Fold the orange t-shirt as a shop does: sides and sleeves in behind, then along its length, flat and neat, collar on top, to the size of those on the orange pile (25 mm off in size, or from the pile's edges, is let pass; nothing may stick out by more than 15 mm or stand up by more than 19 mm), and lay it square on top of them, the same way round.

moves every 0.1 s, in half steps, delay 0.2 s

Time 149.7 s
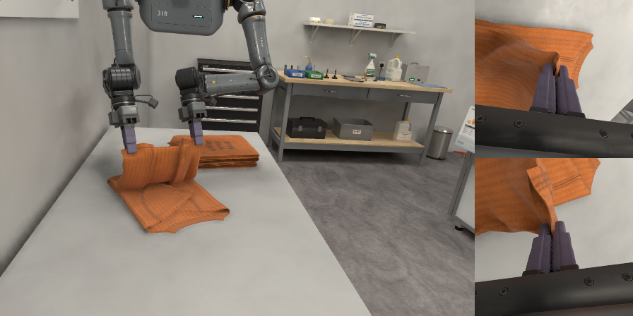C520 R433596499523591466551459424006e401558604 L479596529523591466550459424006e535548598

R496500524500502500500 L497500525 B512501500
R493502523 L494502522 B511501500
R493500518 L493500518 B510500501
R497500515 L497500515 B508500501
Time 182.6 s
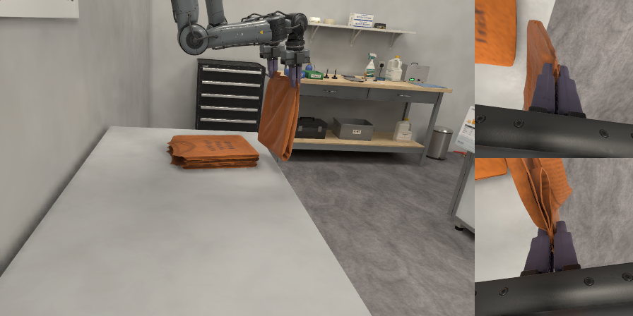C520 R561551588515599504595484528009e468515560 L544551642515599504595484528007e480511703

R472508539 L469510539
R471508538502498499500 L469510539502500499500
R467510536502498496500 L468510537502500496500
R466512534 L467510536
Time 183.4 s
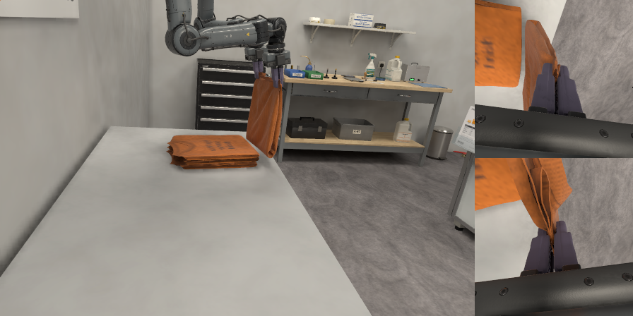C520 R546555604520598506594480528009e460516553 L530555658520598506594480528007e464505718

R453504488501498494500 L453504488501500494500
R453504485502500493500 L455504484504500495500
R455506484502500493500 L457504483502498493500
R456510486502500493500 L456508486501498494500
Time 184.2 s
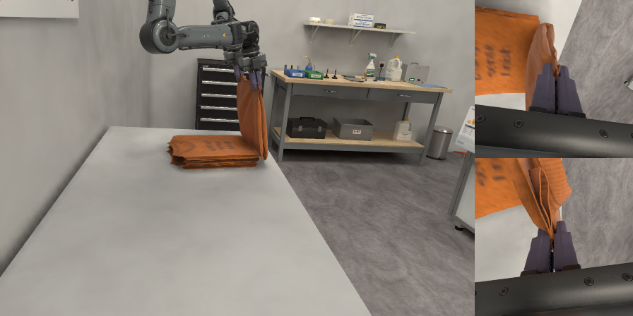C520 R526560599529595509591470528009e446513531 L510560653529595509591469527007e492488734

R469534489502500493500e518476435 L463534488502500496500
R465534491504500495500e522474440 L465534491502500496500
R467534490504498495500e527474446 L467534490502500496500
R469534489502498493500e527478456 L470534490502500493500
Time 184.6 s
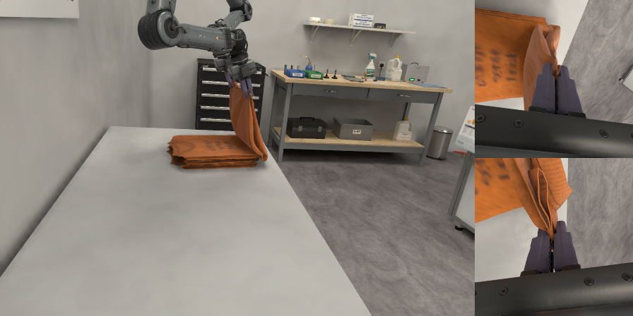C520 R519567597534594510590465527009e451508516 L502567651534594510590465527007e510485725

R475528491e521484471 L474528492
R481520495500500497500e515490483 L484518495500500497500
R490510497e507494492 L490508500502498499500
hold
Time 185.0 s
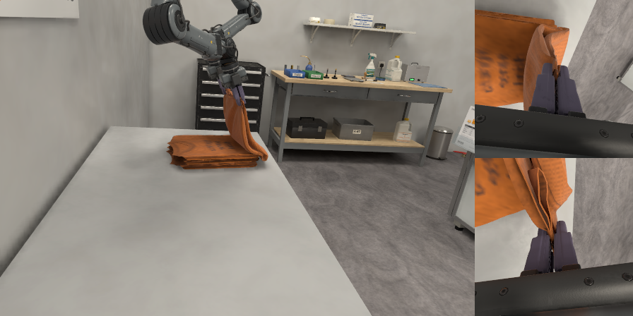C520 R513573595537592511588461527009e456504509 L497574649537592511588461526007e518488714

L500500500
hold
hold
hold
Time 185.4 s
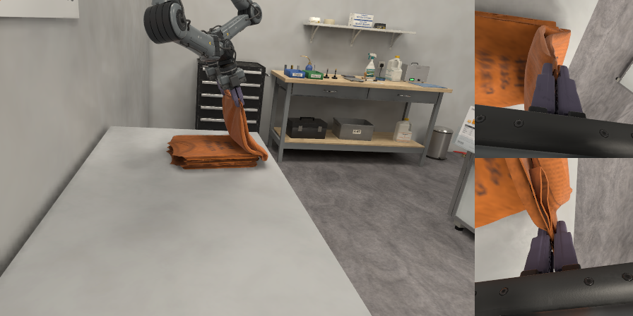C520 R513574595537592511588461527009e456504509 L496574649537592511588461527007e518488713

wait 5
R493506498500500497500 L493506498500500497500
R485512497502500496500 L484512495
R474518492502500493500 L475518491501500494500
R465524491503500490500 L467524493504500492500
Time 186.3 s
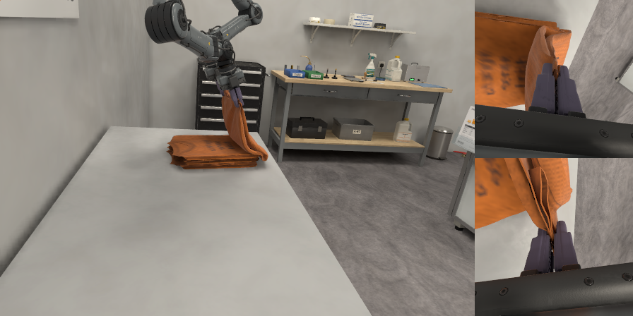C520 R511575595538592512588460526009e457503508 L495575648538592511588460526007e519489710

R465528487503500490500 L465528491503500490500
R466528488501500492500e499498496 L464528490503500490500e491528449
R465528491501500492500e497502500 L465526491503500490500e481530459
R467528493503500490500 L465528491504498492500e475532461
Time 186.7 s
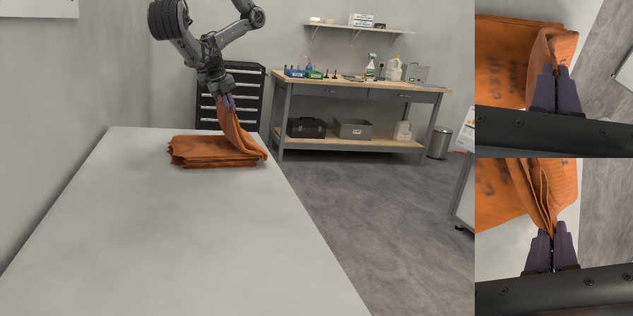C520 R503581592544589513585454526009e458502506 L487581646545589513585454525007e520494697

R465530491503500490500 L464530490502498493500e471532462
R467530490503500490500 L465530491501500492500e469530466
R468532492503500490500 L468530492503500490500e466528468
R468532492503500490500 L470530490504500492500e461528469
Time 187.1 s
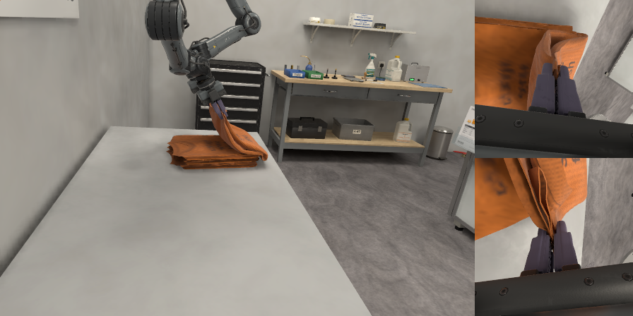C520 R496588591550585515582448525009e455503507 L480588644550585515582448525007e514501688

R468532492503500490500 L468532492504500492500e460526471
R470534490503500490500 L471534492503500490500e460526468
R471534492503500490500 L471534492503500490500
R471534492503500490500 L471534492501500492500
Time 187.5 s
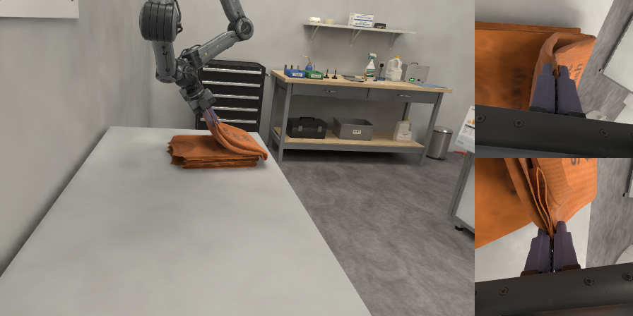C520 R489595589556581517578441523009e451504509 L473595642556581517578442523007e506507681

R471534492503500490500 L471534492502500493500
R473534491503500490500 L473534491504498492500
R473536491503500490500 L471534492504498489500
R473536491503500490500 L471534492501500489500
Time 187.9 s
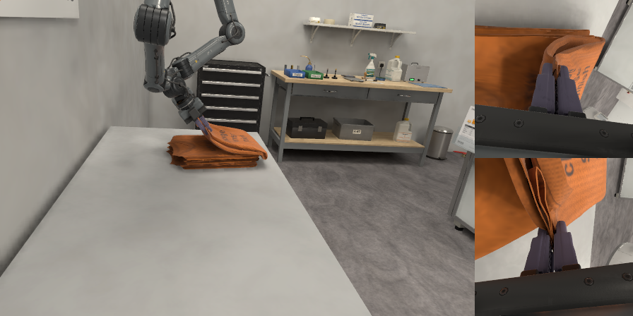C520 R483603587562576518573435522009e446507513 L467603640561577519574436522007e495512674

R471534492503500490500 L471534492503500490500
R473534491501500492500e485510529 L471534492504500492500
R471534492502500493500e486512534 L470534490502500493500
R473532491504500492500 L471532492501500492500
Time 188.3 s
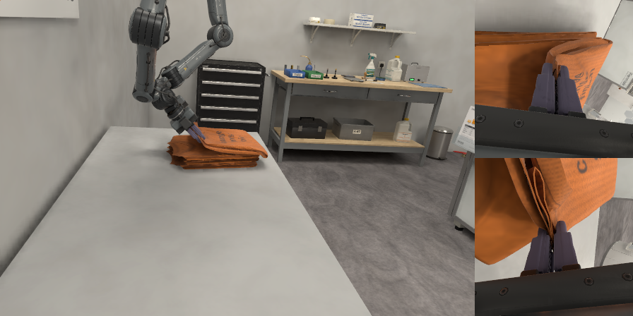C520 R477611585567572520568430521009e441509520 L461611638567571521568430520007e482515667

R475528494502500493500 L478526494501500492500
R484518495501500494500 L482518496501500494500
R493508498501500494500 L493508498
hold
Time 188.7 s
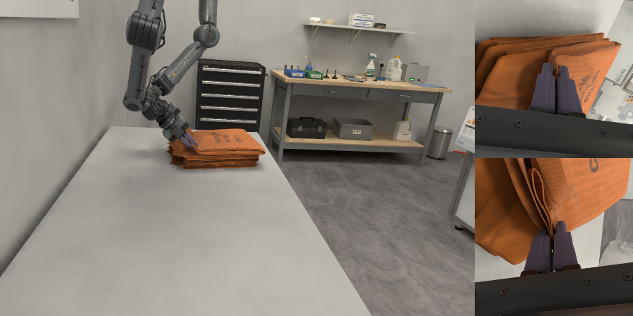C520 R472617584571567521565426519009e437511527 L456617637571567521564426520007e469515661

hold
hold
hold
hold
L498500501
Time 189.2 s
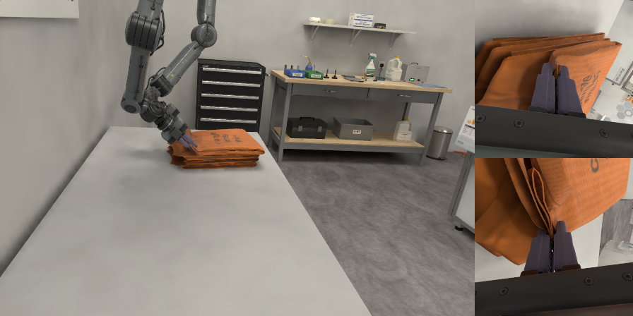C520 R472617583571567521564425519009e436511528 L455617637571567521564426520007e469515661

hold
L497500500
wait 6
R493504498 L494504499
R490506497 L489506499
R488506497 L485506497
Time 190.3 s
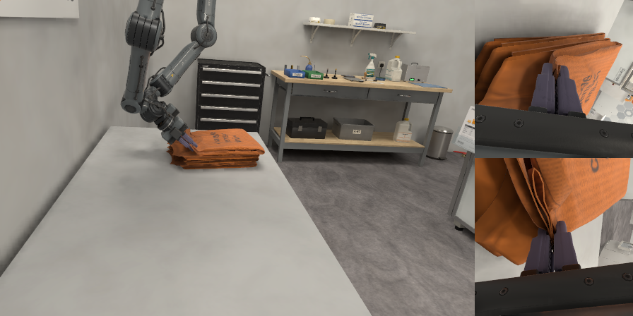C520 R471617583572567521564425519009e436511528 L455617637571567521564426520007e468515661

R489506496 L489506496
L493504498
hold
hold
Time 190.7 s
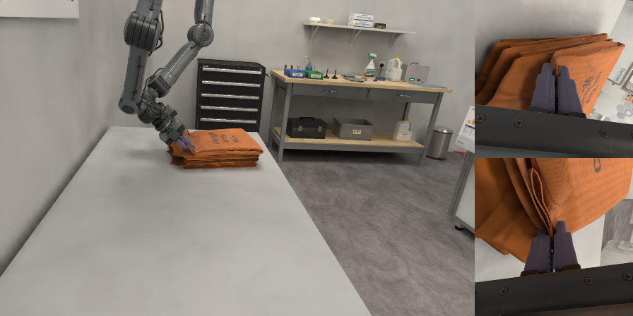C520 R469619583572566522563425519009e435511530 L453619636571567521564426520007e464515659

hold
hold
R496498498500500503510 L497498500500500500510
R496496498500500503512 L497496500500500500514
R498496497500500500500 L496496498
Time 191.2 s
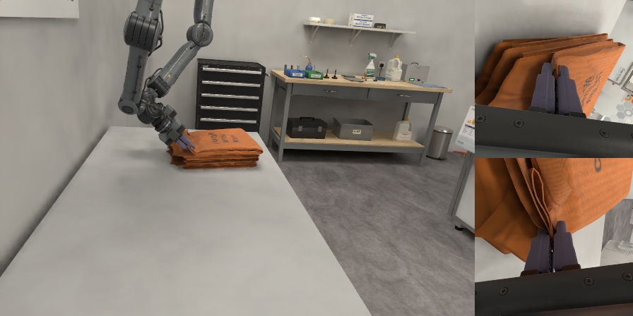C520 R469618583571567522564426519009e435511529 L453618636571567521564426519007e464515659

R498496501500500500523 L497496500501500502525
R497494500 L498494501
R500494500 L500494500
hold
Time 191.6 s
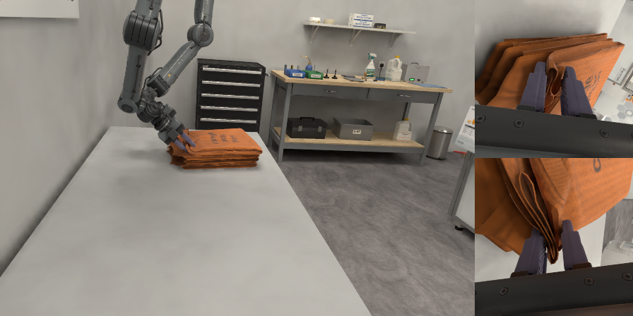C520 R468617582571567521564426519032e435511527 L452617636571567521564426519032e465515660

hold
hold
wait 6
R493498498498500507500 L494500499498500507500
R486498495495500514500 L488498497495500514500
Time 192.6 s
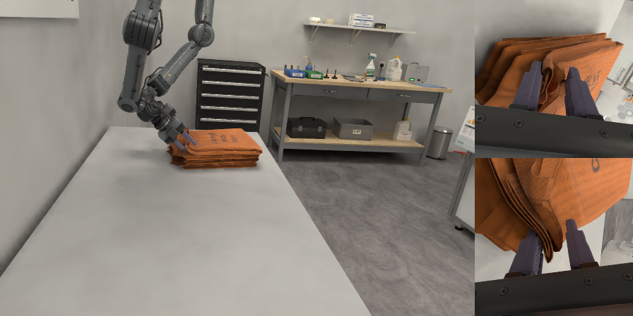C520 R469617582571567521564426519032e435511527 L452617636571567521564426519032e466515660

R481498492494500522500 L482498493493500523500
R474498492492500529500 L473500491492500529500
R470500490490500533500 L470500490492500532500
R467502493490500533500e518486464 L467500490490500533500e540498522
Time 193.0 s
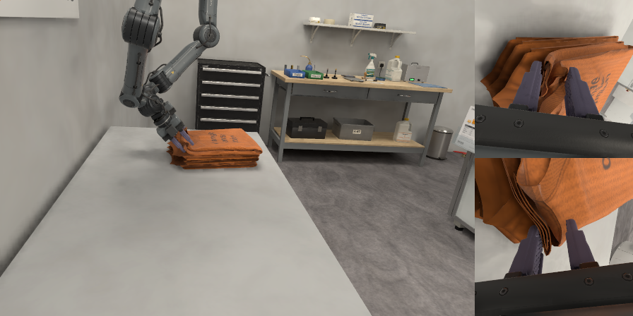C520 R464616581559579518575438523032e437508519 L448617635559579518576438522032e473516664

R468502492490500533500 L468502492490500533500
R466500488492500532500 L467502490492500532500
R463498488492500529500 L464498490492500529500
R463496491492500526505 L463496488491500525505
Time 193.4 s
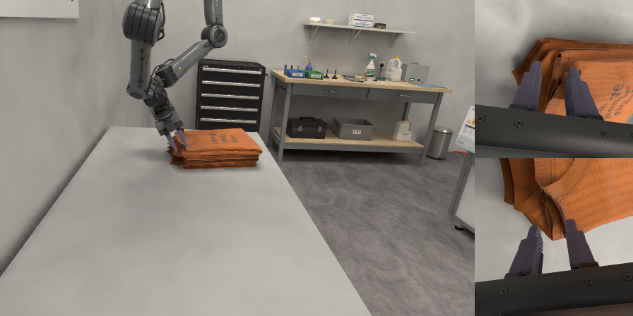C520 R457617579538592511588461526032e439505512 L440617633538592512588461526032e481515670

R465492491494500522500 L465494491491500522500
R467488490495500519511 L467488490495500519511
R475480491495500514500 L475480491497500512500
R484472495498500507505e504490482 L484472495498500507509
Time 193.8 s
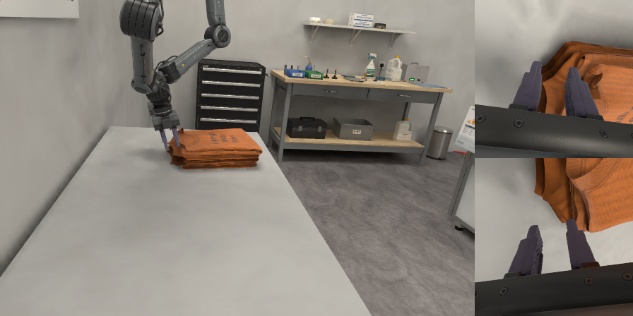C520 R449615576521598506593478528043e439502508 L433615630521598506593478528039e483515674

R488470497 L490470497
R493470498500500503500 L493470498500500503500
R493474498 L492474499
R497482500 L497482500
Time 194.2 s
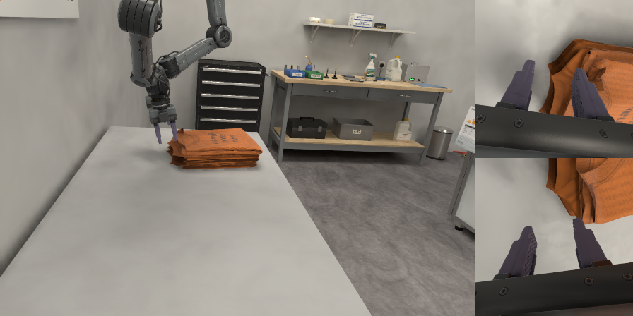C520 R446608575517598505594482528048e439500504 L430608629517598505594482528048e484515676

L497492500
R500498500500500500503 L500498500
hold
hold
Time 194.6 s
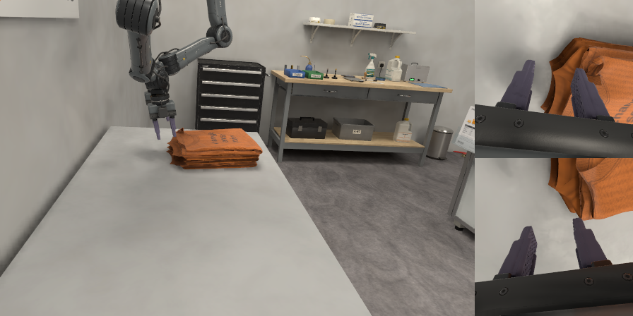C520 R445606575517598505594483528048e438499503 L429606629517598505594482528048e485515677

hold
hold
hold
L510496500498500507497
L522492503497500512490
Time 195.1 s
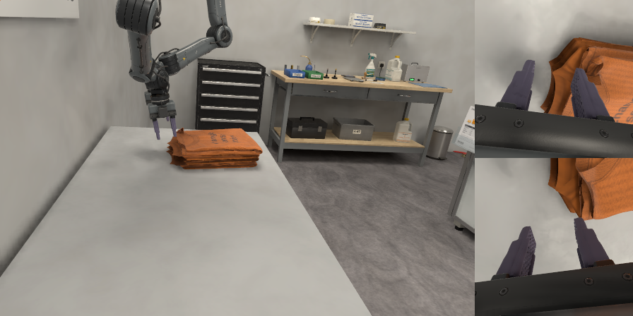C520 R446606575517598505594483528051e438499503 L429606629517598505594482528048e485515677

L539490508495500516500
L546490507493500520488
L553492507493500523500
L555494508493500523496e532476561
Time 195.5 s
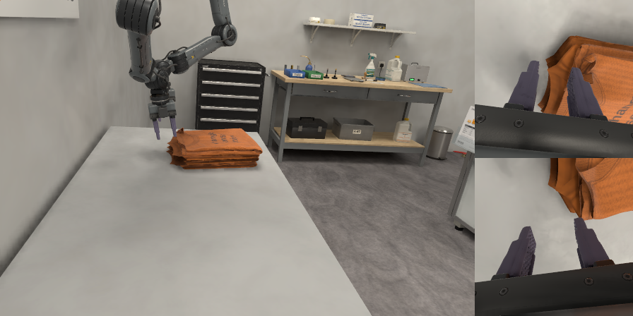C520 R446606575517598505594483528051e438499503 L437604630505600501596495529031e492512688

L556500507495500519500e528478546
L556504507497500512496e521480534
L557508509497500510500e521482527
L554514511497500510495e523484520
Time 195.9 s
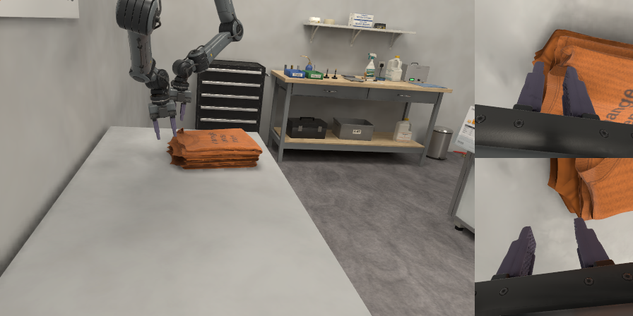C520 R446606575517598505594483528051e438499503 L449603632490600497595510528023e498507699

L549524508497500510500
L536534505497500510500
L521546501497500510500
L510552500
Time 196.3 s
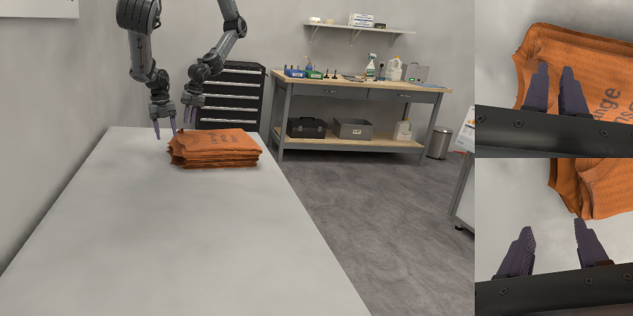C520 R446606576517598505594483528051e438499503 L460609634483598495594518528018e502505701

L500546497498500504500
L499534498
L500516500
L500504500
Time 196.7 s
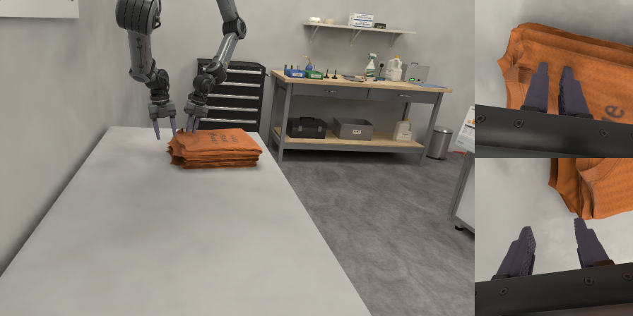C520 R446606575517598505594483528051e438499503 L461619634479598494594522528018e500507698

hold
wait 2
L497502500500500497505
L494502499502500496509
L493502498502500496500
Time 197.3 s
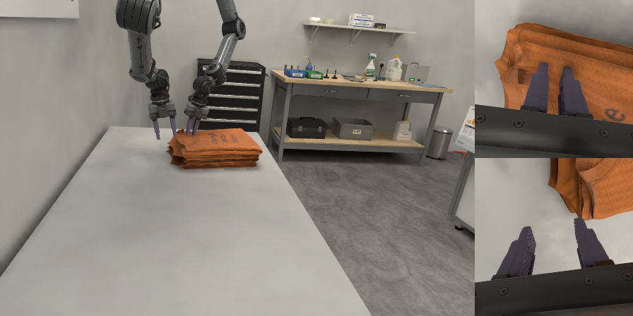C520 R446606576517598505594483528051e438499503 L461619634480598494594521528018e500507697

L493502498502500496514
L493502498502500496500
L497502500501500494505
L497502500501500494500
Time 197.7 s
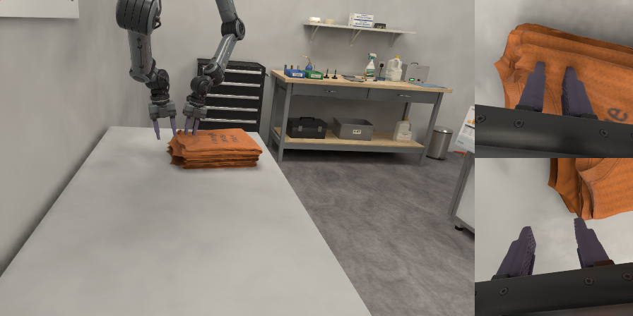C520 R445606576517598505594483528051e438499503 L459619633483598495594518528032e499508696

L497502500502498496508
L494502499502500496500
L494502499501500494507
L493502498501500494500
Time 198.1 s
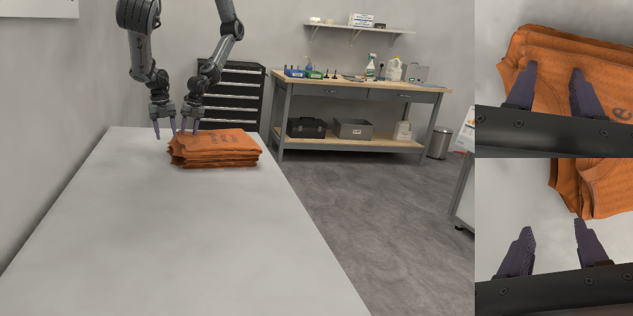C520 R445606575517598505594483528051e438499503 L458619633487599496595514529044e498508696

L493502498502500496509e500502487
L490502497502500496500
L493502498501500494511
L488502497500500497500
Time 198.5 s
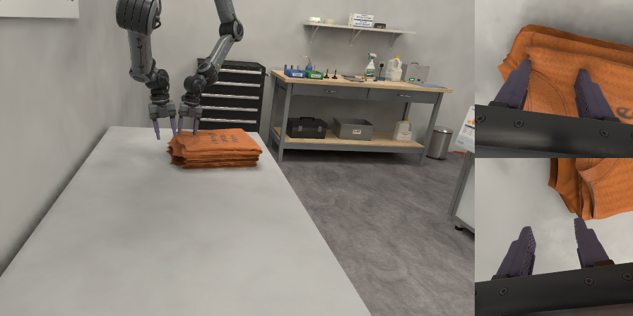C520 R445606575517598505594483528051e438499503 L457619632490599497595510529059e497509694

L490502497502500496512
L488502497502500496500
L489504496502500496511
L488502497500500497500
